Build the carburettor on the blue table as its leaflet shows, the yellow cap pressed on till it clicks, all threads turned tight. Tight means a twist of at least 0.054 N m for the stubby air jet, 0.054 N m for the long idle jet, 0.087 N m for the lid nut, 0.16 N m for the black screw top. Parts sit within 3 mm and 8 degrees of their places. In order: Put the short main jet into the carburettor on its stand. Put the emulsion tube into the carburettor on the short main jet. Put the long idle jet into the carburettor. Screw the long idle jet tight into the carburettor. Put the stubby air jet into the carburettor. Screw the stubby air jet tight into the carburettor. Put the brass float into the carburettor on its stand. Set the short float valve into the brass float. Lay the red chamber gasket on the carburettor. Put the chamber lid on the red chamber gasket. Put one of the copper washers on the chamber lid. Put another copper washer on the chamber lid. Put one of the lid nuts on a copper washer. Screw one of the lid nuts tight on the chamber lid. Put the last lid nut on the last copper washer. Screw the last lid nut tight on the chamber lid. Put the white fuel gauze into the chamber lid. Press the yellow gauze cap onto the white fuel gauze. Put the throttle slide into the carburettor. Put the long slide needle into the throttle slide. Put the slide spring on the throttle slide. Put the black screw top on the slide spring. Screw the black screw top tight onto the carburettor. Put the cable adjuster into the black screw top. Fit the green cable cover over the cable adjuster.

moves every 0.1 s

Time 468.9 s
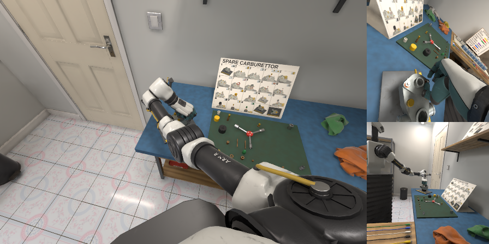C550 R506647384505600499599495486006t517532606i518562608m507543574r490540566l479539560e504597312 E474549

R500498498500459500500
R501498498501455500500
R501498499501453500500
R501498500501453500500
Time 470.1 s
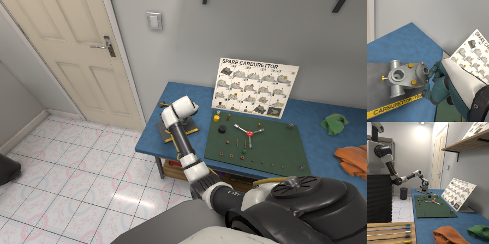C550 R506647385501600505523495597006t517532606i518562608m507543574r490540566l479539560e522624286 E474549

hold
Rt500505500i500495500
hold
hold
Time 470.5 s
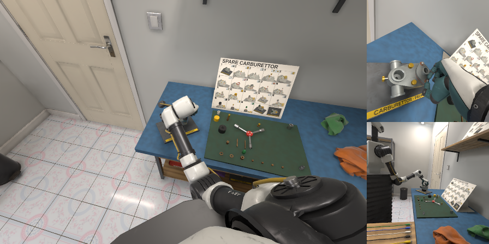C550 R506647385501600505523495597001t517534607i518558608m507543574r490540566l479539560e522624286 E474549

Rt500498500i500495500
Ri500495500
R500499499i500499500
Rt501503498i501497498m500500499r500500499l500500499
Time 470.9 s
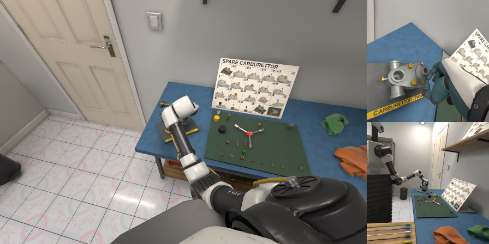C550 R506647386501600505523495597002t517533607i519556608m507543574r490540566l479539560e522624286 E474549

Rt501505498i501497498
Rm500500498r500501498l500500498
Ri500496498
R499499498500505500500t500504498m500500498
R499499498500514500500t500505498i501495497r500500499l501501499
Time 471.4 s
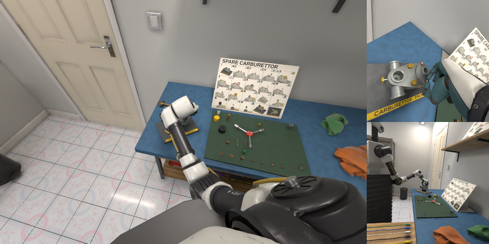C550 R506647385501600505528495596000t517535606i519556608m507543571r490541564l478539558e521624286 E474549

R499499498500522500500i501494497
R499499498500527500500
R499499498500529500500t501506497i501493496m500500499r500500499l500500499
R499499498499530500500
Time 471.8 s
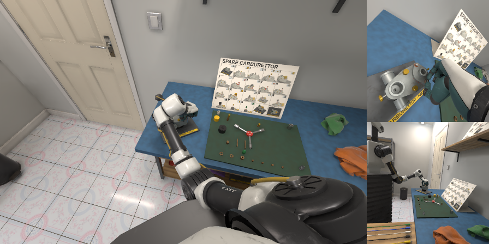C550 R507647385503600504561495579000t516535606i519556608m507543571r490541563l479540557e515621289 E474549

R499499497499531500500t502507497i501492496m500500499r500500499
R499499497500531499500
R499499498500530499500t503509496i502491495m500500499r500500499l500500499
R498499498500530500500
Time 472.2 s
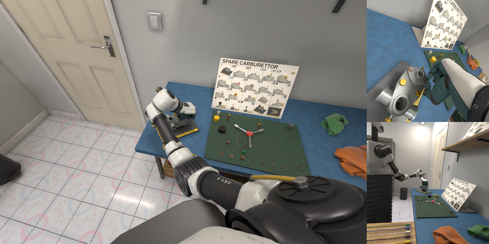C550 R507647385504600502588495547000t515535606i519556608m507543570r490541562l479540556e510615296 E474549

R498499498500529500500t503510495i502489494m500500499
R499499499500527500500
R499499499499520500500t504511494i502488493m500500499r499501499
R499500499500511500500
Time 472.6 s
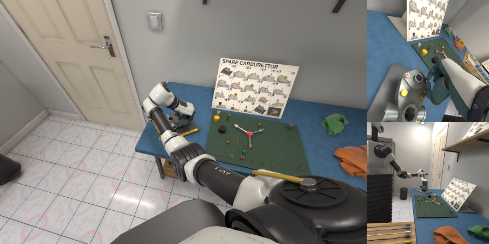C550 R507647384505600501599495516000t515535606i519555608m507543569r490541561l478540555e506607304 E474549

Rt503506497i501494497
Rt499500500i499500500r501499501
Rt500498500i499502500m500500501
Rt500495501i499505500
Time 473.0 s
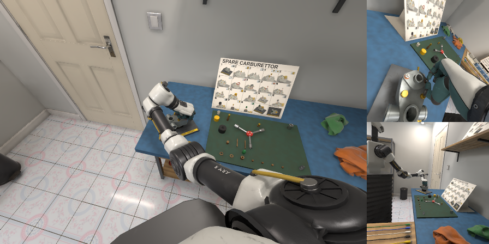C550 R506647384505600501599495514001t515534606i519557607m507543569r491540562l478540555e506606305 E474549

hold
Rt500499500
Rt501501499i500502500m500500502r499500501l500500502
Rm500500503r499500502
Rt502500500m499500503l500499502
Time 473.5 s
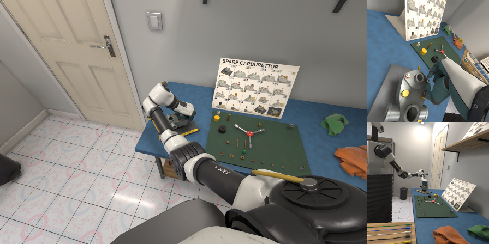C550 R506648384505600501599495514005t516532606i518561607m507543571r490540563l478540557e506606304 E474549

Rm499500503r500500502l500500502
Rr500500502
Rr500500502l501500502
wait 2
R500498499500485500500
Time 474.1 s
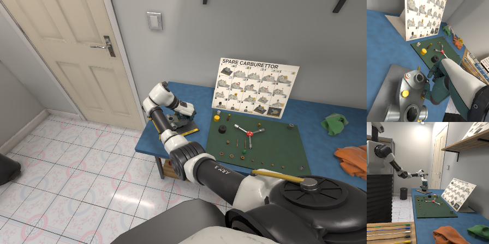C550 R506647384505600501599495516006t517532606i518562608m506543574r490540566l479539560e506606304 E474549

R500498500500470500500
R500498499500460500500
R500497499500456500500
R500498499501453500500
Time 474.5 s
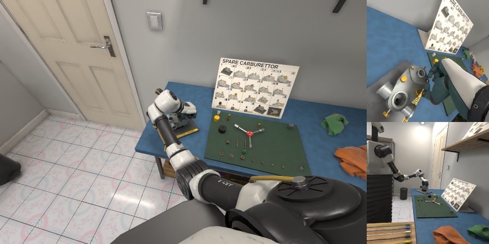C550 R507647385503600503574496567006t517532606i518562608m506543574r490540566l479539560e511617294 E474549

R500499500501454500500
R500499500501457500500
R500498500501463500500
R500498499501477500500
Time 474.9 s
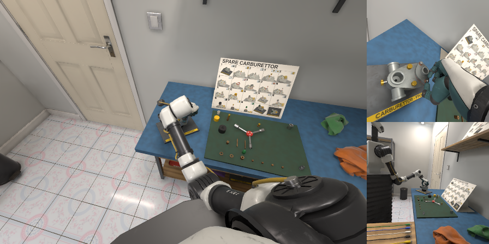C550 R506647385501600505527495596006t517532606i518562608m506543574r490540566l479539560e520624286 E474549

R499499499500490500500
hold
hold
R500498499500501500500i499501500
R500498499t500505500i500495500
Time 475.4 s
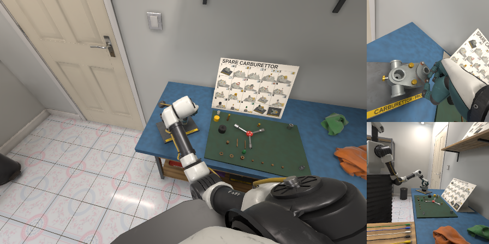C550 R506648385501600505523495597006t517532606i518562608m506543574r490540566l479539560e522624286 E474549

Ri500495500
hold
Rt501498500i501495500
Ri501495500
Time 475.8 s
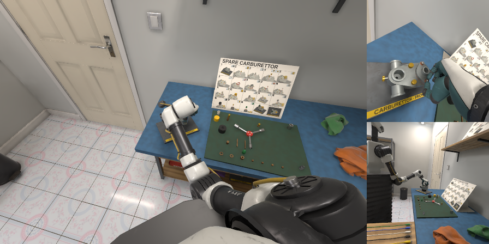C550 R506647385501600505523495597001t517535607i518557608m506543574r490540566l479539560e522624286 E474549

Rt501502498i501496498
Rt502515492i503487491m500500498r500500498l500500498
Rt503524485i505480483m500500497r500500497
Rt504526482i506478481m500500497l501500497
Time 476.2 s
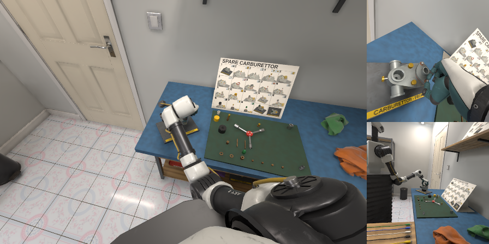C550 R506647385501600505523495597000t518534606i519556608m506543572r490540564l479539558e522624286 E474549

Rt504527481i506476480m500500497r500500497l501500497
R499499498500505500500t504527481i506475480m500500497r500500497
R499499498500514500500m500500497l500500498
R499499498500522500500i506475479m500500497r500500497l500500498
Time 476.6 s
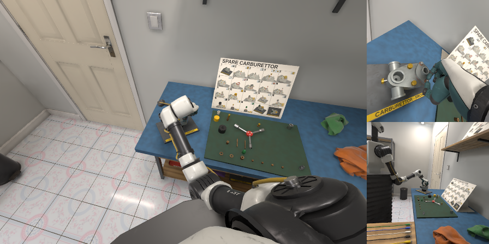C550 R506647385501600505532495595000t517535606i519556608m506543568r490540561l479539555e520624287 E474549

R499499498500527499500
R500499498500529499500m500500497r500501497l500501498
R500499498500530500500
R500500497500530500500
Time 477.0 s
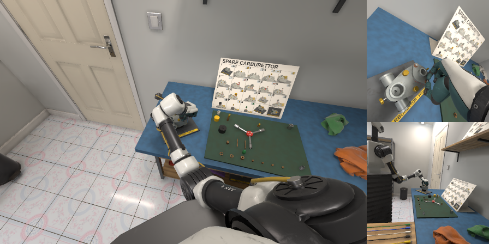C550 R507647385503600504565495575000t514536606i519556608m506543565r490540558l479540553e514620290 E474549

R500500497500531500500t508526480m500501498r500501499l500501498
R500500497500531500500
R499500497499530500500
R499500497499529500500m500501499r499501499l500501499
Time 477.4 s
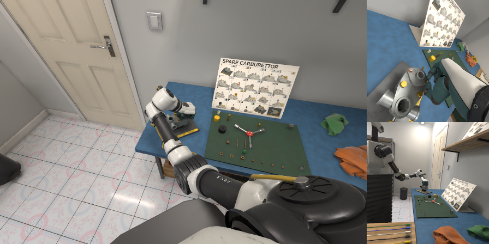C550 R506647385504600502591495542000t514536606i519556608m506544563r490541557l478541551e509613298 E474549

R499500497499527500500
R500500497500520500500
R500500497500511500500
Rt505515491i502485490
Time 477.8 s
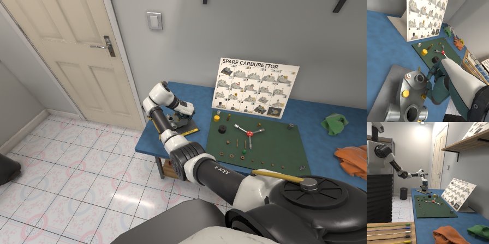C550 R506647385505600501599495516000t513536606i519556609m506545562r490542556l478542551e506606304 E474549

Rt501500500i500499500
Rt500498500i499502500
Rt500495500i499505500
Rt501494501i499507500m500499503r500500502l500499501
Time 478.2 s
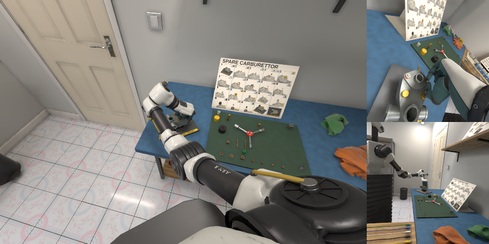C550 R506647384505600501599495515002t513534606i519558609m506545562r490542556l478542551e506606305 E474549

Rt503495500i499506499m500499506r501497503l501498505
Rt503499500i499502499r500499506l500499504
Rt503501500m500500506r500499504l501498506
Ri500499500m500500506r500500503
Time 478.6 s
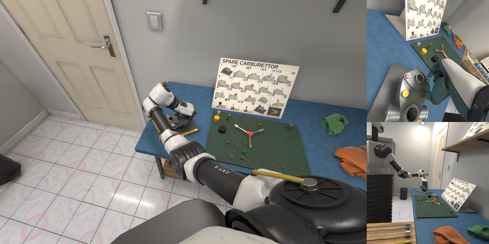C550 R506648384505600501599495515007t516531606i518563608m506544569r490540561l478540555e506606305 E474549

Rm500500502r500500502l501499504
Rm500500502r500500502
Rm500500502r500500502
Rm500500502r500500502
Rm500500502r500500502
hold
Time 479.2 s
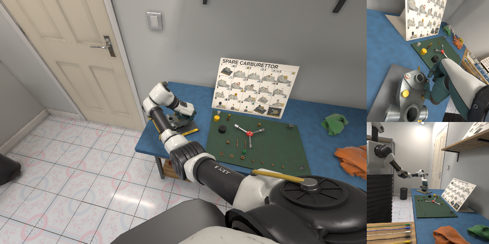C550 R506648384505600501599495515006t517532606i518562608m506544574r490540565l479539559e506606305 E474549

R499498498500499500500
R500498499500489500500
R500498499500478500500
R500498499500469500500
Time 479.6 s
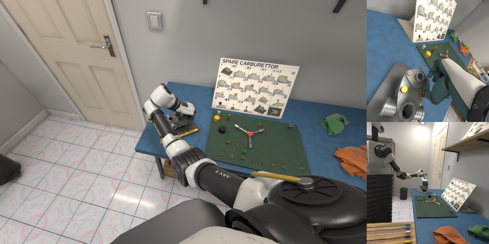C550 R507648384504600501594496534006t517532606i518562608m506543574r490540566l479539559e508610301 E474549

R500497499501467500500
R500498499501468500500
R500498499501471499500
R500498499500482499500
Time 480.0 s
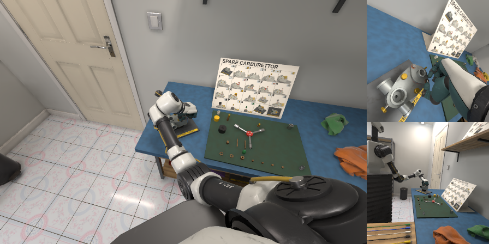C550 R507647385504600503571495570006t517532606i518562608m506543574r490540566l479539559e512618292 E474549

R500499499500493500500
hold
hold
hold
Rt500505500i500495500
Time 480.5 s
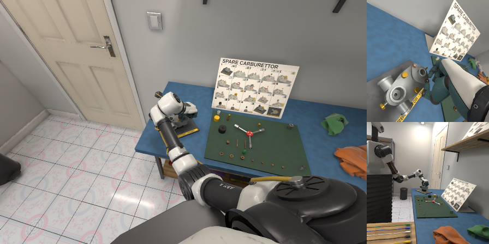C550 R507647385503600503569495572006t517532606i518562608m506543574r490540566l479539559e513619291 E474549

hold
Ri501495500
Rt500498500i501495500
Ri501495500
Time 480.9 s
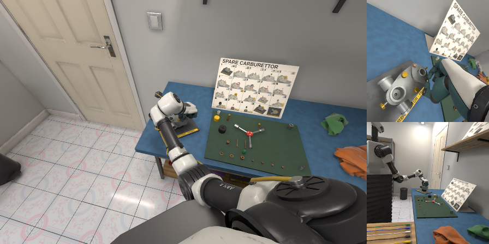C550 R507647385503600503569495572001t517535607i519558608m506543574r490540566l479539559e513619291 E474549

Rt501508495i501491495m500500499r500500499l500500499
Rt503519488i504483487m500500497r500500497l500500497
Rt504526482i506478480l501500497
Rm500500497r500500497
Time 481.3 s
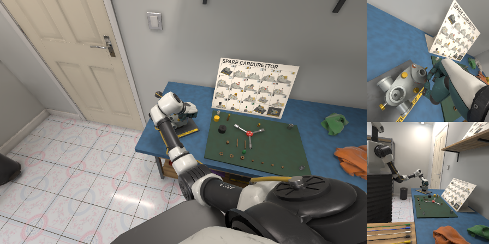C550 R507647385503600503569495572000t518535606i519556608m506544572r490540563l479539557e513619291 E474549

Rt504527480i506475479m500500497r500500497l501501498
R499498498500505500500m500500497l500500498
R499499498500515500500t504526482i506476480m500500497r500500497l500500498
R499499498500524500500t504524482i506476480m500500497r500500497l500500498
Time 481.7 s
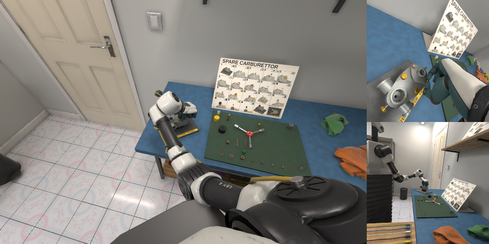C550 R506647385503600503576496565000t516536607i519556609m506544568r490540560l479539555e512618293 E474549

R499499498500528499500t505526480i506475478m500500497l500501498
R499499498500530500500m500500497r500501498l500501498
R499499497500531500500i506475478m500500497r500501498l500501498
R499499497500531500500t507526480
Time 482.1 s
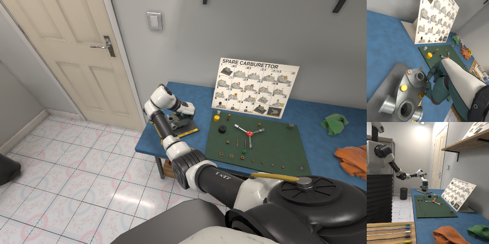C550 R506647385505600502595495529000t514536606i519556609m506544565r490541558l479540552e507610301 E474549

R499499497500531500500
R499499496500530500500m500501499r499501499l500501499
R499499496499528500500
R499499496499521500500
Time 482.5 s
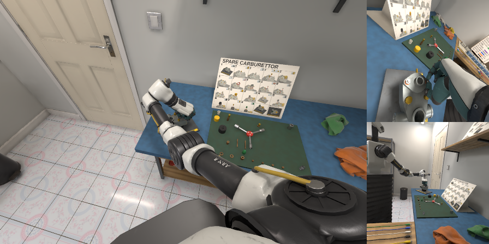C550 R506647384505600500599495489000t512536607i519556609m506545563r490541556l478542551e504598311 E474549

R499499496500511500500t510526479r500502499
Rt506515491i502485490r500501500
Rt501500500i500499500r500499500
Rt500498500i500502500
